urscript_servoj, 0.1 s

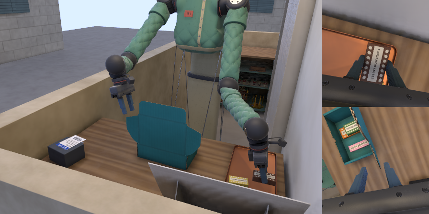R joints 49 7 -39 69 47 -94 -51, 929 39 234, 1 31 -95, 100 -5 0, 40. L joints 35 8 30 61 -27 -89 70, 843 642 58, -5 30 -95, 99 17 1, 49. Torso joints 944. Base. Camera 1795 709 709, -80 -46 -39, -51 86 2
servoj([0.8489, 0.1200, -0.6756, 1.2081, 0.8283, -1.6407, -0.8859]) # right
rq_move(162) # right
servoj([0.6133, 0.1372, 0.5181, 1.0686, -0.4703, -1.5455, 1.2133]) # left
rq_move(142) # left
set_torso([0.944])
set_base([0.000, 0.000, 0.0000])

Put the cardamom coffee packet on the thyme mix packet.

servoj([0.6303, 0.1266, 0.5273, 1.1388, -0.4578, -1.6368, 1.1743]) # left
rq_move(167) # left
set_base([0.000, 0.000, 0.0001])
